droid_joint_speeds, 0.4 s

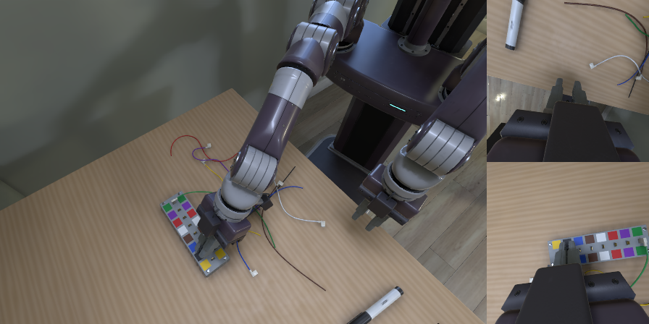R joints -16 72 0 35 -22 43 39, 744 -53 838, 55 -11 -83, -19 -98 0, 6. L joints -3 18 22 96 4 35 -4, 488 160 873, 15 -5 -99, -6 -100 4, 22. Torso joints 591. Camera 811 126 1423, -40 -37 -84, -67 74 -1

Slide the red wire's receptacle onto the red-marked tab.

[0.00, -0.08, 0.03, 0.06, -0.02, -0.03, 0.02, 0.79, 0.26, -0.11, 0.16, -0.16, 1.55, -0.06, -1.39, 0.80, 0.000]
